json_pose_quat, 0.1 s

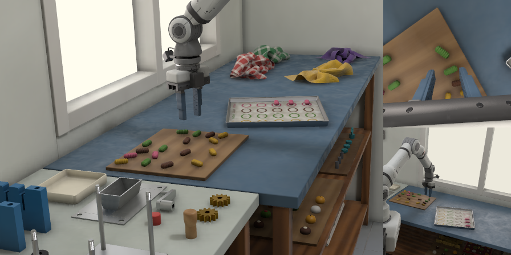R 628 -295 71, 0 0 -100, -75 -66 1, 41. Base. Camera 609 1238 490, 1 -96 -29, -100 0 -5
{"arm": {"position": [0.628, -0.295, 0.071], "rotation": [0.003, 0.911, -0.413, -0.001], "gripper": 0.041}, "base": [0.000, 0.000, 0.000]}

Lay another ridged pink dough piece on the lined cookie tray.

{"arm": {"position": [0.669, -0.251, 0.071], "rotation": [-0.001, 0.888, -0.460, -0.003]}}
